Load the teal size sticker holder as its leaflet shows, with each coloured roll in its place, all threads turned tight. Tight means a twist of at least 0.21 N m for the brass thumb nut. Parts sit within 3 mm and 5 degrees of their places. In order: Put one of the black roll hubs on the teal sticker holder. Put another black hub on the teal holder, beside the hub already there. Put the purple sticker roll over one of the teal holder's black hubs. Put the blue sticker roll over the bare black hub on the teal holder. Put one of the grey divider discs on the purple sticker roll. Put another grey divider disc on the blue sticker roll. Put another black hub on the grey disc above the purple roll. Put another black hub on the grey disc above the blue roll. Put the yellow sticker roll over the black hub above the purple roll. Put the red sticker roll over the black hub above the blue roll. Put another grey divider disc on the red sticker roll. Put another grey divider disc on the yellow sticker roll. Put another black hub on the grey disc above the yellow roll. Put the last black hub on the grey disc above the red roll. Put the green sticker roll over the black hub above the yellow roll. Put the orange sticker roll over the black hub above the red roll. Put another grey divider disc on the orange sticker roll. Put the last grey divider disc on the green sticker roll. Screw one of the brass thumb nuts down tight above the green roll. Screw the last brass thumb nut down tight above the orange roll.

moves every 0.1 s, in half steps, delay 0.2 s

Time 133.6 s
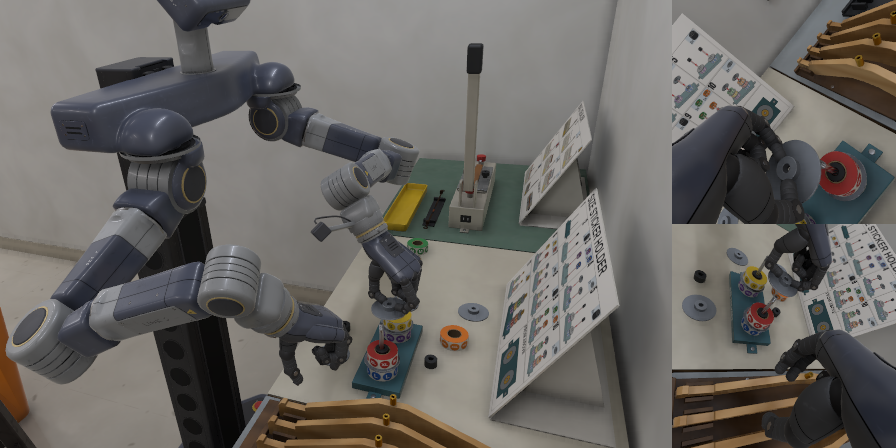C527 R483632398499600500580501560044t515518624i524576626m506577626r490540566l478539559e395610392 L514639438500600500424500566012t517476607i519441607m506456567r490458559l478459553e524601527

L496500502
hold
hold
hold
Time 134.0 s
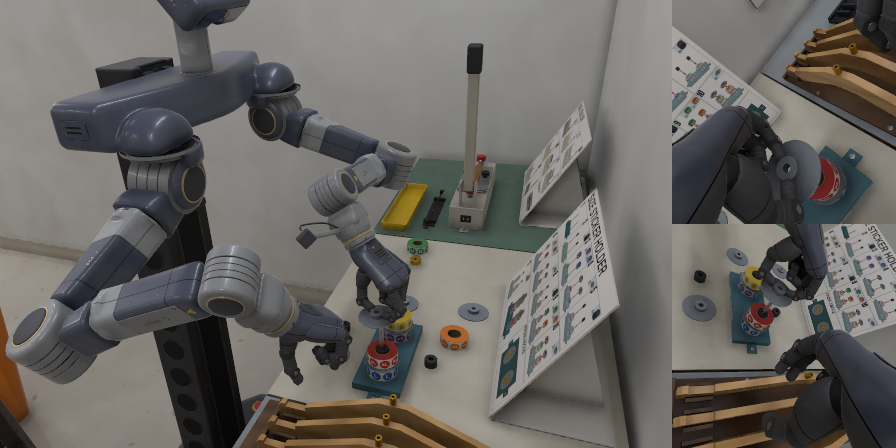C527 R483632398499600500580501560044t515518624i524576626m506577626r490540566l478539559e395610392 L511639436500600500425500566012t517476607i519441607m506456567r490458559l478459553e524601525

hold
R498498503
hold
R499498504 L499498504
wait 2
L507508500
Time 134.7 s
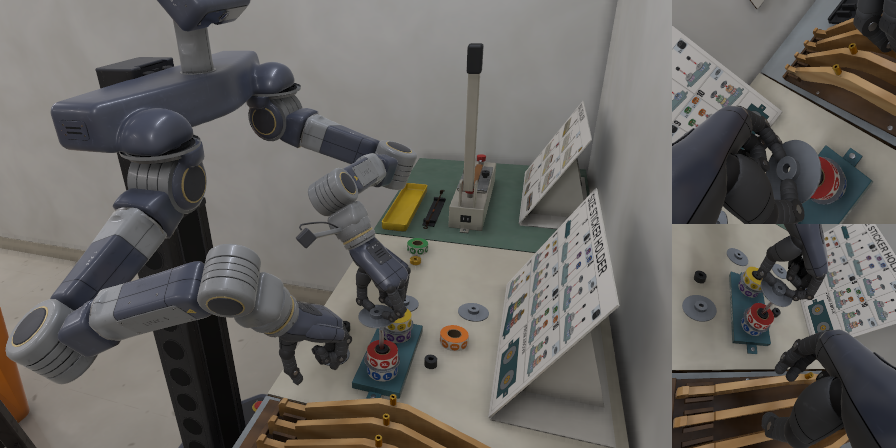C527 R483632398499600500580501560044t515518624i524576626m506577626r490540566l478539559e395610392 L511639436500600500425500567012t517476607i519441607m506456567r490458559l478459553e524601525

L512516496
L508516498
L502512501
L499510504e502498504
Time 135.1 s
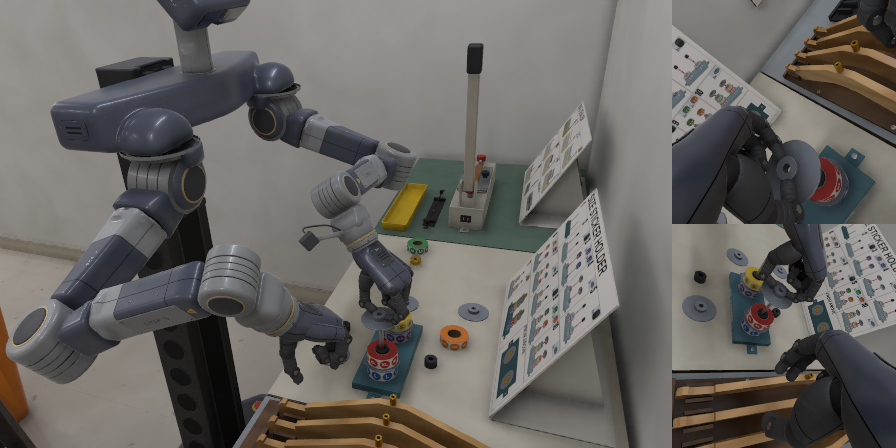C527 R483632398499600500580501560044t515518624i524576626m506577626r490540566l478539559e395610392 L513642436500600500425500567012t517476607i519441607m506456567r490458559l478459553e524602526

L498510503
L499512502
L499518502
L501528503
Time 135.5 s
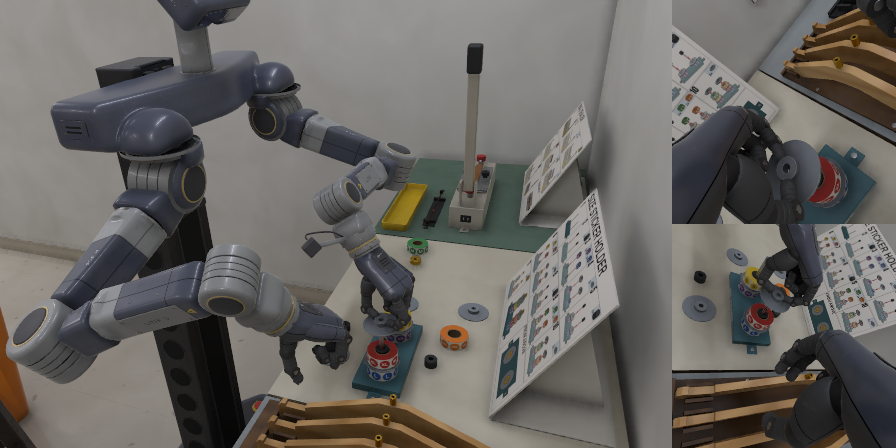C527 R483632398499600500580501560044t515518624i524576626m506577626r490540566l478539559e395610392 L513644436500600500425500567012t517476607i519441607m506456567r490458559l478459553e524603526

L499534504
L498536503
L499534502
L499526502
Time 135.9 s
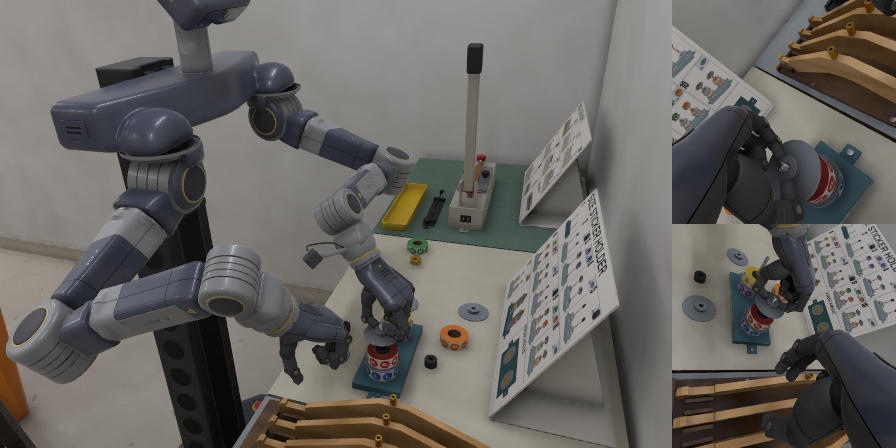C527 R483632398499600500580501560044t515518624i524576626m506577626r490540566l478539559e395610392 L513651436500600500425500567012t517476607i519441607m506456567r490458559l478459553e522606527

L498516503
Lt500499499i500503500l501501501
L499502502
hold
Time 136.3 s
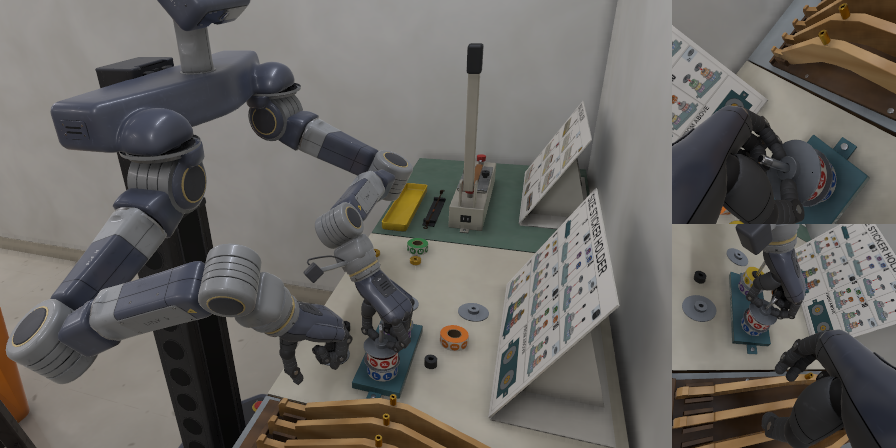C527 R483632398499600500580501560044t515518624i524576626m506577626r490540566l478539559e395610392 L513656436500600500425500567012t517476607i519441607m506456567r490458559l478459553e521609528

hold
L501498503
L501496503i500501500
Lt500501500i500499500
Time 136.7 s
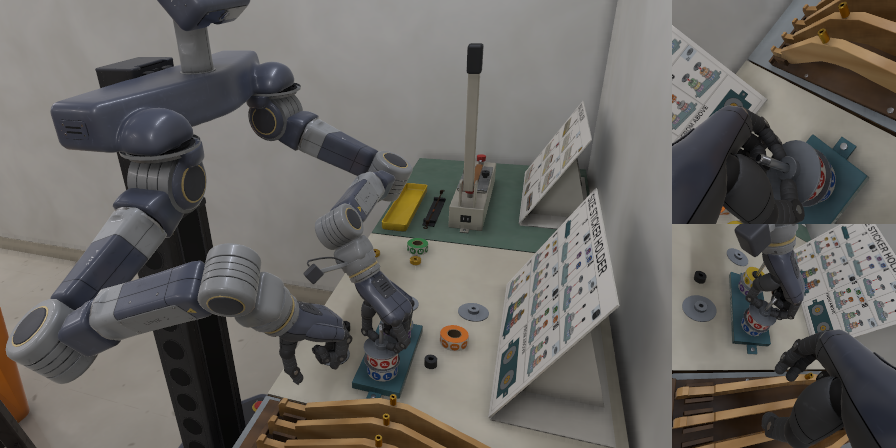C527 R483632398499600500580501560044t515518624i524576626m506577626r490540566l478539559e395610392 L513656436500600500425500567012t517476606i519441608m506456567r490459559l479460554e521609528

L499494502t500503500i500498500
Lt500504500i500497499
L498494503t499505500i499495500
L498482503t498506501i498487500m500501503r500500502l500500502e507486497
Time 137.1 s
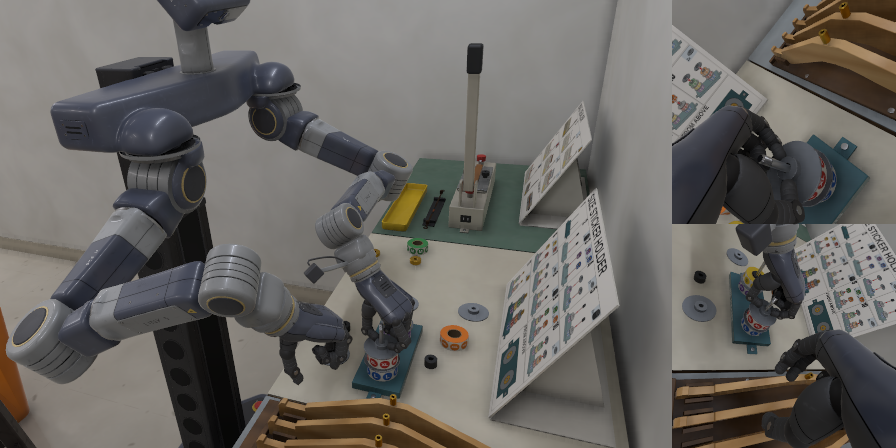C527 R483632398499600500580501560044t515518624i524576626m506577626r490540566l478539559e395610392 L513655436500600500425500566015t517477606i518440608m506456567r490459559l479460554e522608528

L499468502t499502500i498489500m500501505r500501505l500500503
L499452502t500498500m500500506l500500503
L498440503t501497499m500500504r500501503l500500503
L499430504m500500503r500500502
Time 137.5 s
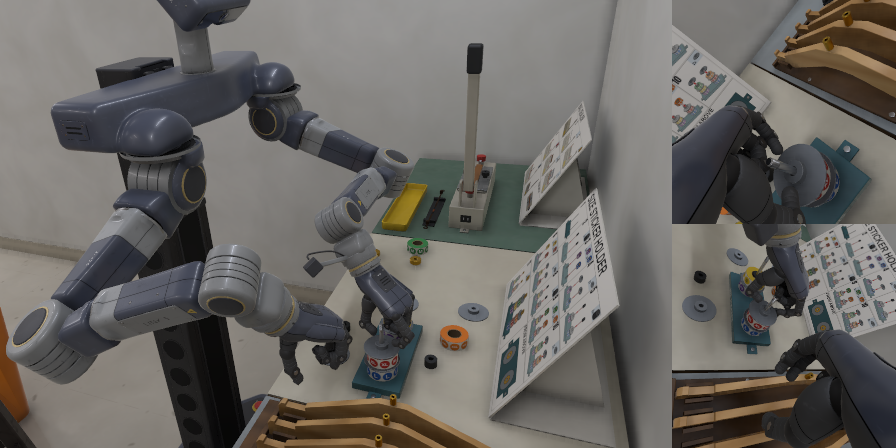C527 R483632398499600500580501560044t515518624i524576626m506577626r490540566l478539559e395610392 L513651436500600500425500566025t515483607i517428608m506457570r490459563l478460556e523605527

L497432505r500500502e509462490
L478456519502498501500l500500501
L458484534502496501500
L440504549500496500500
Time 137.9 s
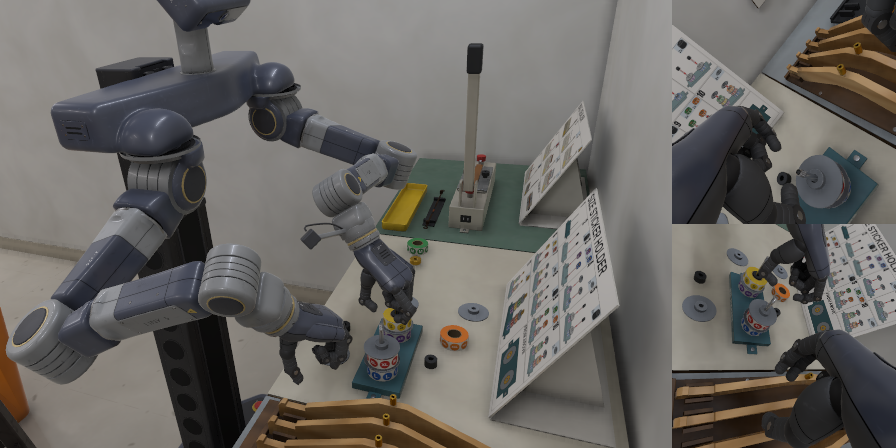C527 R483632398499600500580501560044t515518624i524576626m506577626r490540566l478539559e395610392 L513637436500600500425500566023t516480606i516427608m506457574r490460566l478460558e525599525

L433514556l501501501e496520509
L437526554e494522508
L447540544e491526506
R499500502 L457562531502496501500e485538504
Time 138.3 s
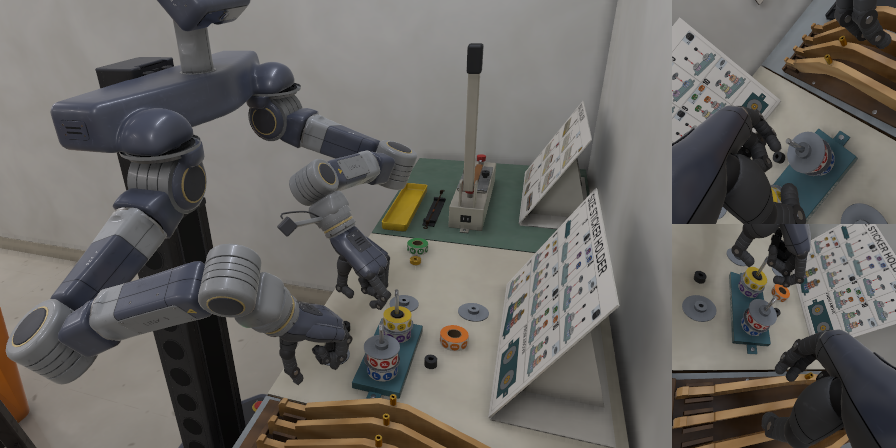C527 R483632398499600500580501560044t515518624i524576626m506577626r490540566l478539559e395610392 L499638446500600500424500565023t516480606i516427608m506457574r490460566l478461559e524603527

L465576520502492501500e480542501
L472580513500486500500e477540494
L478576507500480500500e475538490
L485564504500482500500e477532492
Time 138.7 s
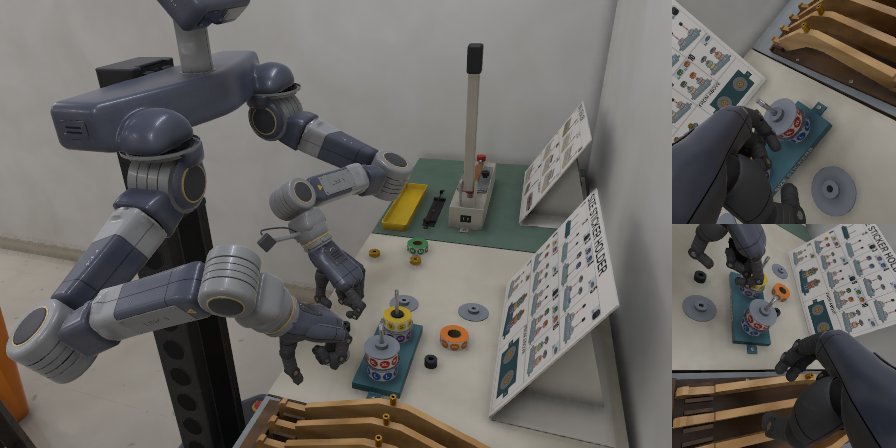C527 R483632398499600500580501560044t515518624i524576626m506577626r490540566l478539559e395610392 L491652452500600500421500561023t516480606i516427608m506457574r490460566l479461560e520611527

L492546504500488500500
L496526502500494500500
hold
hold
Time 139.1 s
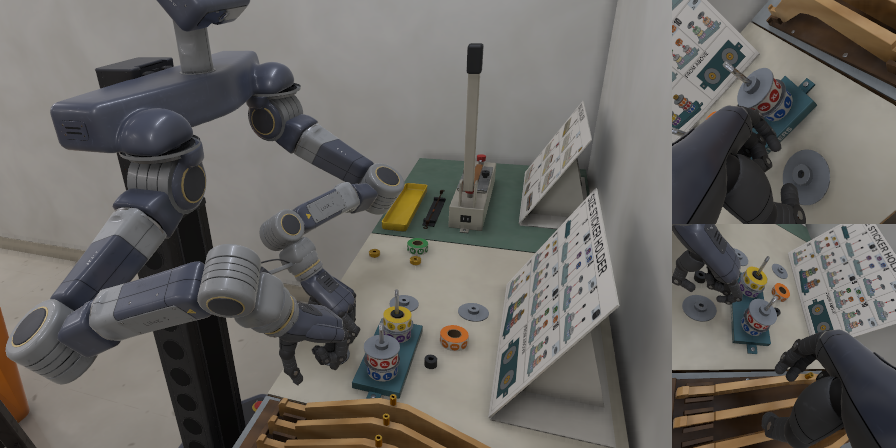C527 R483632398499600500580501560044t515518624i524576626m506577626r490540566l478539559e395610392 L488665452500600500414499552023t516480606i516427608m506457574r490460566l479461560e516617526

hold
hold
L501518506
L502538508498500499500
L500538507
